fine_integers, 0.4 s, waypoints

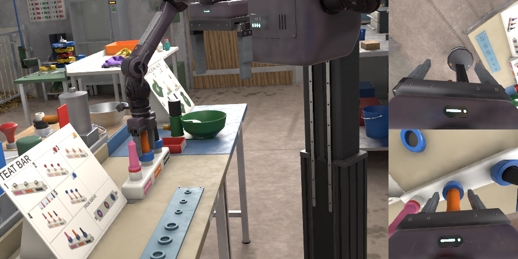R 199 -542 106, 0 1 -100, -92 -39 0, 70. L 467 181 482, 0 0 -100, 0 -100 0, 110. Base. Camera 1075 863 639, -59 -76 -28, -77 63 -9
19886,-54236,10595,-26150,17319,82,7032,46678,18115,48206,-31399,-7,39,11000,0,0,0

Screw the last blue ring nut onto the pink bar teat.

20271,-54576,17321,-26616,16571,111,7032,46691,18120,48193,-31408,-7,54,11000,0,1,4
